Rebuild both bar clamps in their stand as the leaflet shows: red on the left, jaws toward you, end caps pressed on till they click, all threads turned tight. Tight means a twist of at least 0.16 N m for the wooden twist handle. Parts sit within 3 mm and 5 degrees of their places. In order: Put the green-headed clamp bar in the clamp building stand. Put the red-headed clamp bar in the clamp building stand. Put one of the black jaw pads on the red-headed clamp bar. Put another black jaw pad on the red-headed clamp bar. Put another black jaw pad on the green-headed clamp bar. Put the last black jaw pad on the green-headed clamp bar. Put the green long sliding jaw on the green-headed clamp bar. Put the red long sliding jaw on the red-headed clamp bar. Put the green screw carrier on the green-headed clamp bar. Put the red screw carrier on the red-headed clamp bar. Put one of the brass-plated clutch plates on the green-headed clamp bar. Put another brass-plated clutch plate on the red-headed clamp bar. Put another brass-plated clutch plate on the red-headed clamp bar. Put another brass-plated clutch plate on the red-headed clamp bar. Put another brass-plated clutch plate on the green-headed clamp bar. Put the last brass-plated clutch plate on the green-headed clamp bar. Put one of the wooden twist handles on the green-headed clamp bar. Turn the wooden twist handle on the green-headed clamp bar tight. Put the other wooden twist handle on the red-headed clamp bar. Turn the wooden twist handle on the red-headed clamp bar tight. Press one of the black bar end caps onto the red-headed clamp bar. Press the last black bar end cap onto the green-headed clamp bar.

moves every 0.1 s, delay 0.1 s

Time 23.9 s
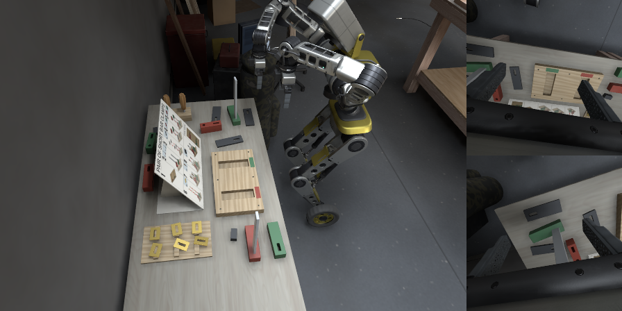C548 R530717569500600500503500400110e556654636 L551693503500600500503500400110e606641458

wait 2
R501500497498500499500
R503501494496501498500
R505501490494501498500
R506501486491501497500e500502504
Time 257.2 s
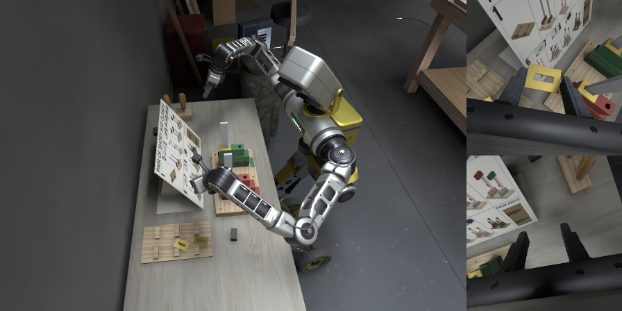C548 R469713541458591502505500600049e527687598 L473715421466572560587500549051e549714368

L536473518500524500500
L530479515500517499500
L522487512500511499500
L514493508500506499500
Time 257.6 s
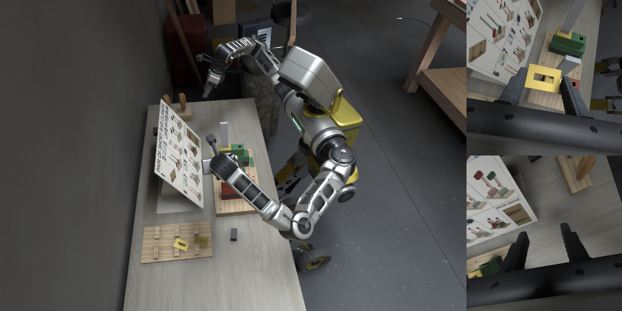C548 R469713541458591502505500600049e527687598 L488704428489572568599500516051e546709370

hold
hold
hold
hold
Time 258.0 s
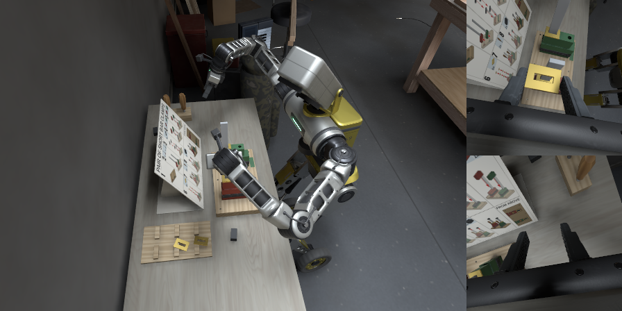C548 R469713541458591502505500600049e527687598 L491702430493572569599500510051e546708370

L502500505
L505500512
L508500519
L509500521501500501500
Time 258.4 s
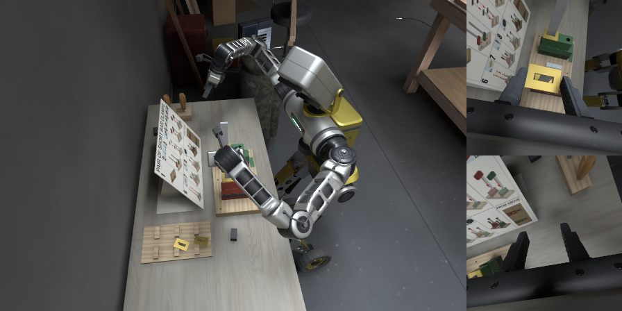C548 R469713541458591502505500600049e527687598 L493702434493572569599500510051e546709370

L507502517
L504505511
L501506505
L500505501
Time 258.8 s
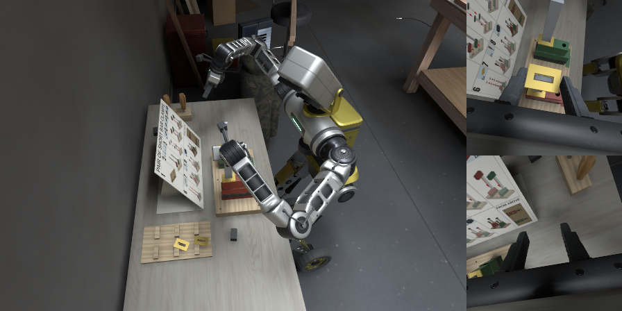C548 R469713541458591502505500600049e527687598 L495703440492572569599501510051e545710371

L500504500
L500503500
L500503500
L500503500
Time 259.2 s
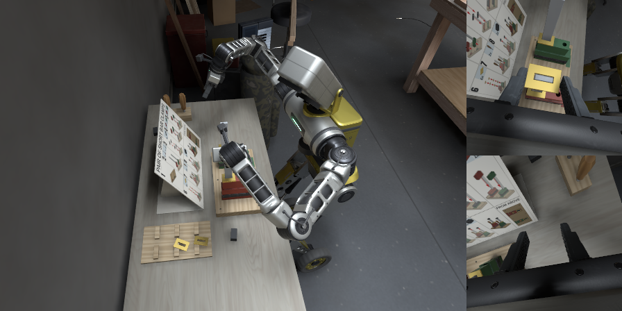C548 R469713541458591502505500600049e527687598 L495705440492571570599500510051e545711371

hold
hold
hold
L500508500
L500517500
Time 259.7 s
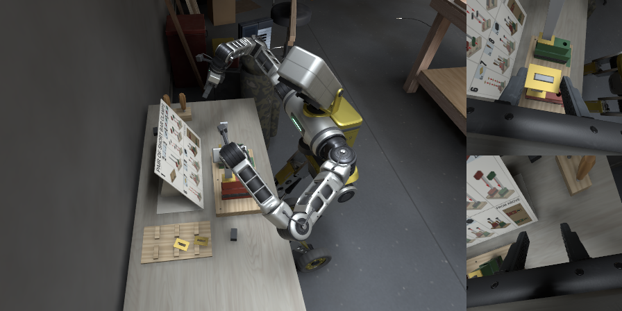C548 R469713541458591502505500600049e527687598 L495706440492571570599500510051e546712371

L500530499
L500539499
L500546500500500499500
L500546500
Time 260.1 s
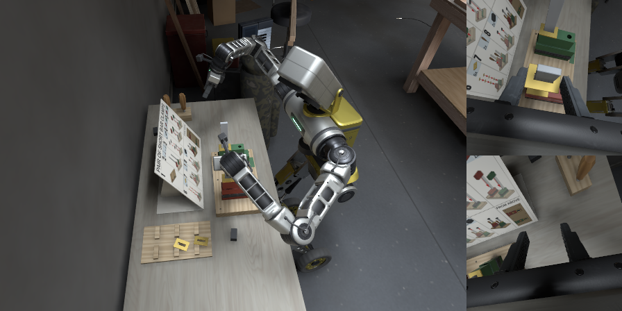C548 R469713541458591502505500600049e527687598 L495718440492571570599501510051e549719369

L500539500
L501529500
L500520500499500500500
L500512500
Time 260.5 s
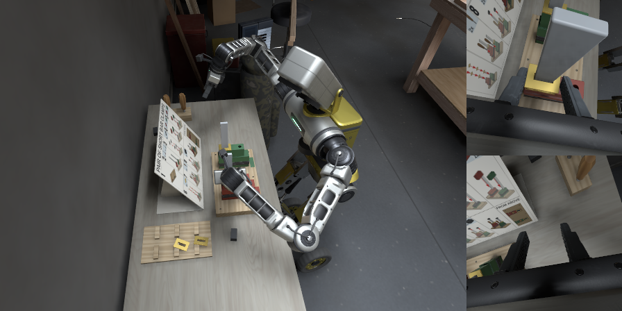C548 R469713541458591502505500600049e527687598 L495735440493572570599500510051e555727368

L500506500
hold
hold
L500501500500500500510
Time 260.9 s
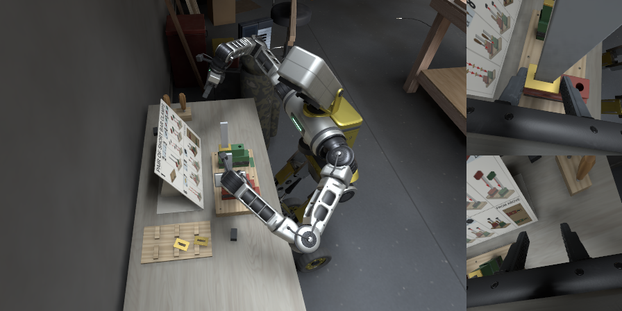C548 R469713541458591502505500600049e527687598 L495738440493572569599500510051e555728368

L500501500500500500508
hold
hold
L500496498
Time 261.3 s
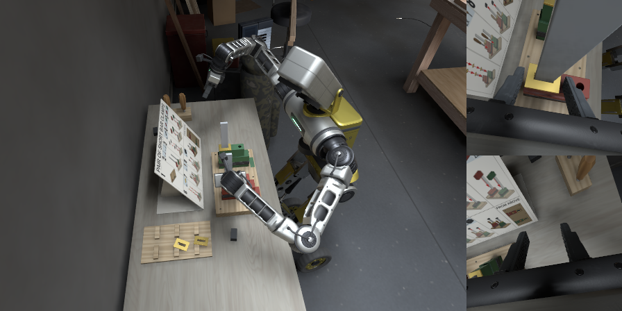C548 R469713541458591502505500600049e527687598 L495738440493572569599500510059e555728368

L501489494
L501481488
L502474483
L496483478499496500500
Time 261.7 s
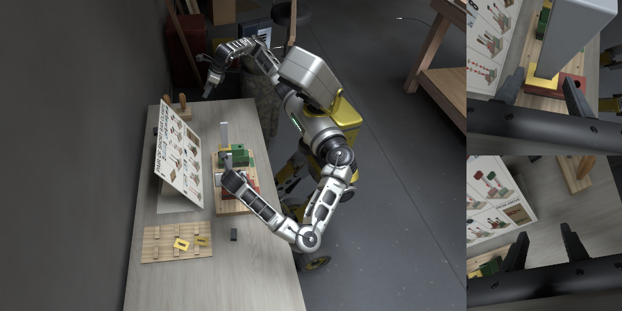C548 R469713541458591502505500600049e527687598 L496734438493572569599500511059e556726367

L485505474498490501500
L475523471498484502500
L469530470498479503500
L465529469498475504500
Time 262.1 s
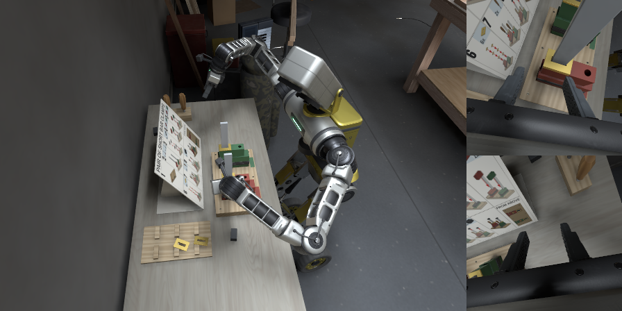C548 R469713541458591502505500600049e527687598 L490734427483573566597502524059e559725365

L463527468498473504500
L462525465499472505500
L462523463501471506500
L464521461503470508500
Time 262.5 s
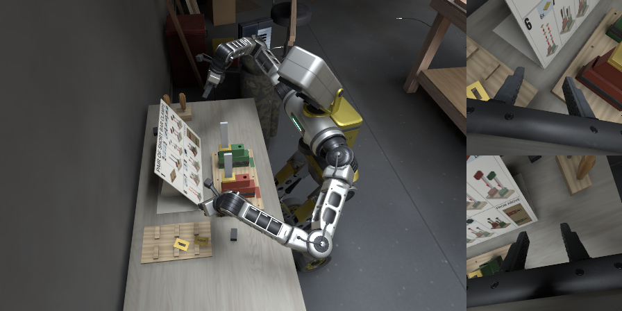C548 R469713541458591502505500600049e527687598 L474746413455573552581508559059e564728363

L465520459504469509500
L468519459505470510500
L473520462506473511500
L480519470505479509500
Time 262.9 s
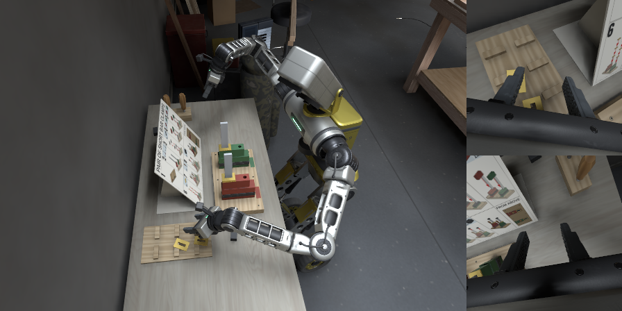C548 R469713541458591502505500600049e527687598 L459755395428563530546511588059e568733364

L488516481503486506500
L493510490502492504500
hold
L500501499500499501500
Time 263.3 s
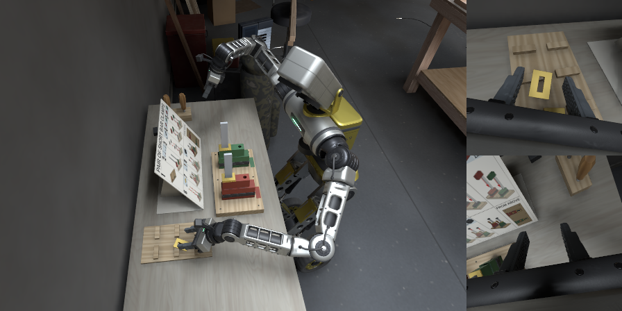C548 R469713541458591502505500600049e527687598 L453762386418554516525509596059e569738366

hold
L500500500
L499500500500500500491
L499501501500500501500
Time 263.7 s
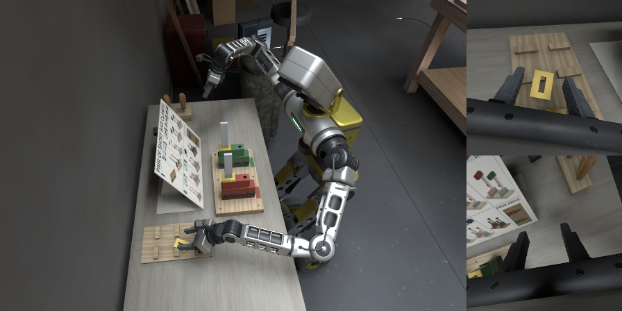C548 R469713541458591502505500600049e527687598 L453762386417554515524510597059e570739366

hold
hold
hold
hold
hold
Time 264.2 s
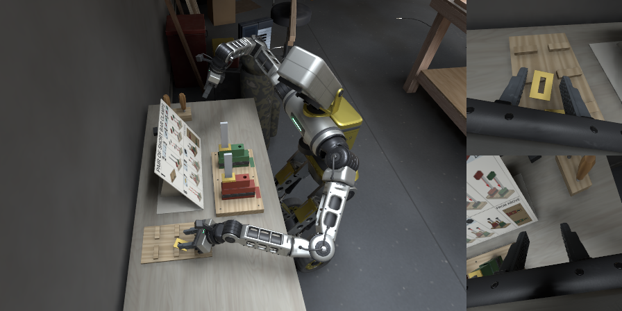C548 R469713541458591502505500600049e527687598 L453762386416553515524510597050e570739366

L502498501499505498514
L504497502498512496500
L507497503496520493500
L510499506495527492500
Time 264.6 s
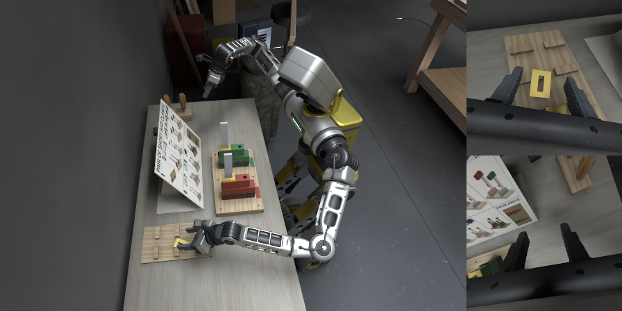C548 R469713541458591502505500600049e527687598 L454761387421557523535511593064e569737365

L511499506494531491500
L512500507493533491500
L513499506492534493500
L514500505491533494500
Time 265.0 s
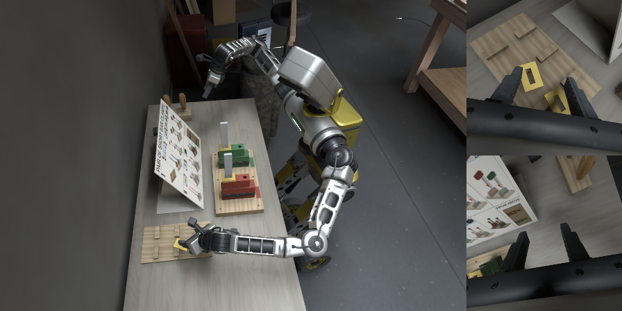C548 R469713541458591502505500600049e527687598 L459761389446569548574511566064e562731366

L513501503489533495500
L513502502489533496500
L513502501489532497500
L513501500489529499500
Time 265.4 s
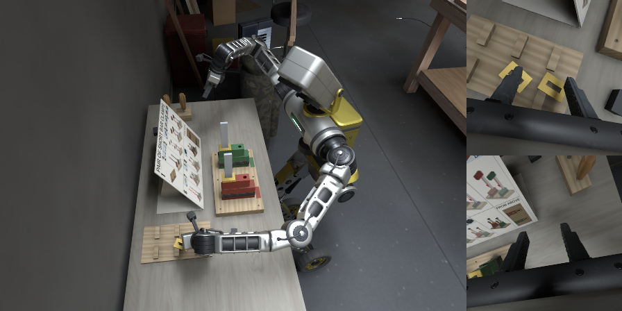C548 R469713541458591502505500600049e527687598 L465762390478580556597512521064e549725371

L511500500492522500500
L508501500495514500500
L504501500497507500500
hold
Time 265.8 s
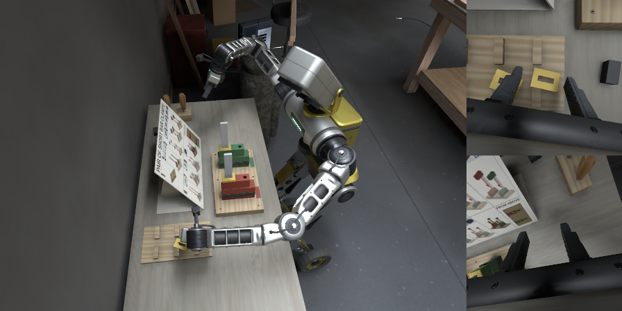C548 R469713541458591502505500600049e527687598 L469762390494586551599513491064e543720375

hold
L501506500499500499500
L501512499498500498500
L501517499
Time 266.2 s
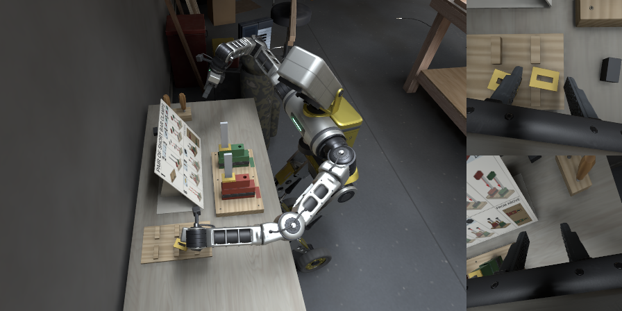C548 R469713541458591502505500600049e527687598 L469763390495586550599512490064e543720375

L500517500
L500514500
L500510500
hold
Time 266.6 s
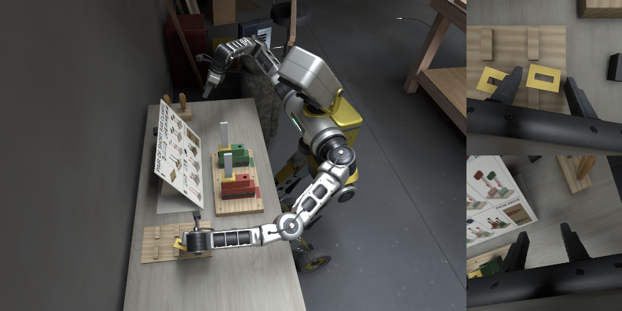C548 R469713541458591502505500600049e527687598 L469770390496587549599511490064e543722376

L500502500
hold
hold
L500499500500500500460
L500499500500500500460
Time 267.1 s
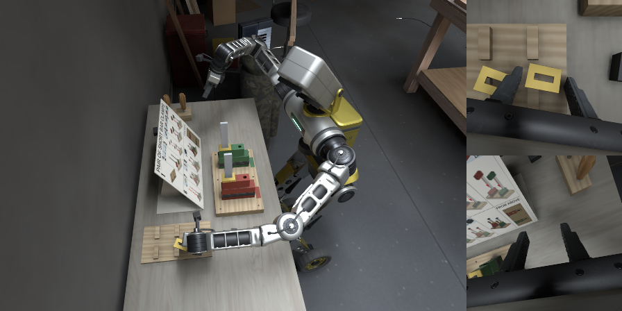C548 R469713541458591502505500600049e527687598 L470771390496587549599511490064e543723376

L500500500500500500460
L500500500500500500490
L500498500500500500490
L500491500500499500490
L499482500500496500500
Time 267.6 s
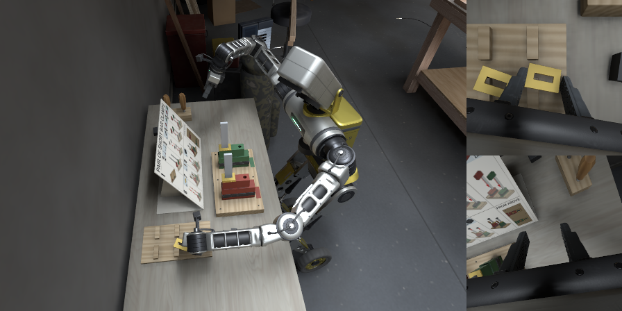C548 R469713541458591502505500600049e527687598 L470771390496587549599511490051e543723376

L499470500501487500500
L498462501502477500500
L498461502503470500500
L498464503503468499500
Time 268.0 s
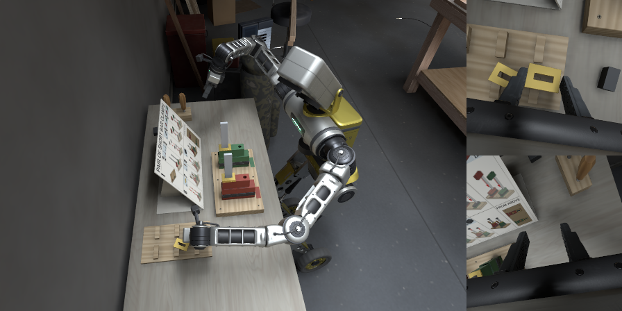C548 R469713541458591502505500600049e527687598 L469759390486586548599511509051e548721371

L499468503503467499500
L499470503503466500500
L500472503503466501500
L500473503503467501500
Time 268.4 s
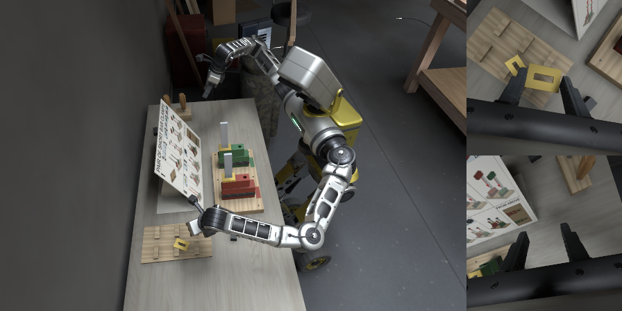C548 R469713541458591502505500600049e527687598 L468744391464585539583509555051e557718364

L501475504503467501500e508496495
L502476504503467501500
L503478504503467502500
L504478505502467502500
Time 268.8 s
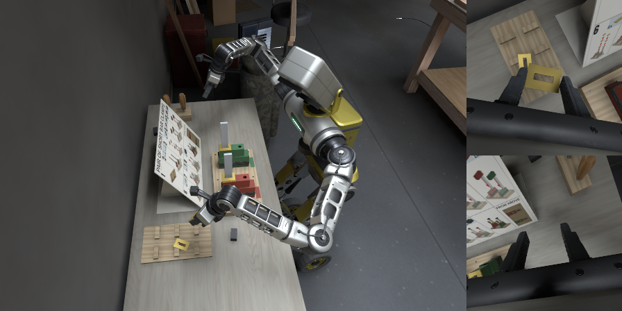C548 R469713541458591502505500600049e527687598 L469733393448583520546508588051e561716361

L505479506502466502500
L505480507502466502500
L506481507501467502500
L507481508501467502500
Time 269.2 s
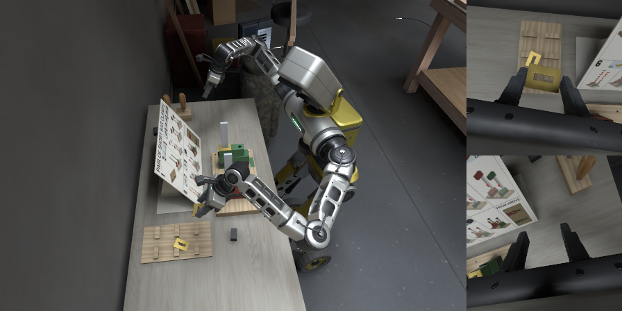C548 R469713541458591502505500600049e527687598 L471724395441580494498506600051e557712363

L509482510501466503500e473482517
Re500501500 L510483511500466503500e476471516
L511484512500467502500e478463518
L512484513500467502500e480459521
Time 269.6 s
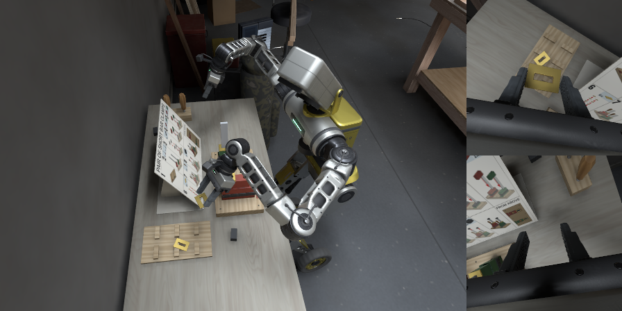C548 R469713541458591502505500600049e527688598 L475716400448578466450504586051e546704369

L514486515499467502500e485446525
L515487516499467502500e491438529
L516486517499467502500e495437536
L518488519499466502500e496444543
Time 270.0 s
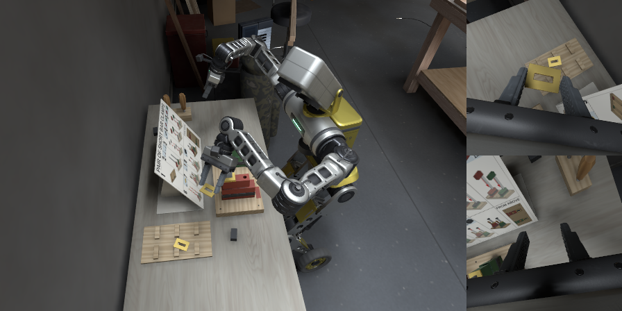C548 R469713541458591502505500600049e527687598 L480710406468576443415503552051e540681380

L519489523498466502500e497452548
L521490526498467502500e498459552
L522492529498469501500e500467552
L521494530498472501500e502475550
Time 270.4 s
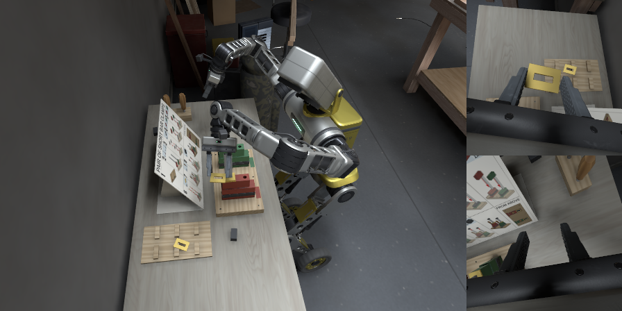C548 R469713541458591502505500600049e527687598 L489705415498573432400501505051e539660400

L517496526499479500500e502484539
L513498519500486500500e502491526
L507500510500493500500e501496513
hold
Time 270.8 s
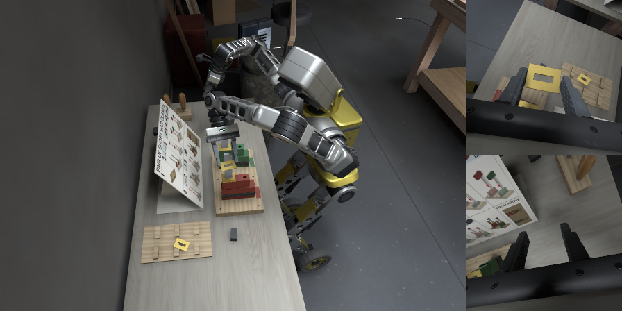C548 R469713541458591502505500600049e527688598 L496703426519572433404500472051e540652417

hold
hold
R500498500 L500498500
R500491500e500492500 L500492500e500491500
R500483500e500483500 L500483500e500482500
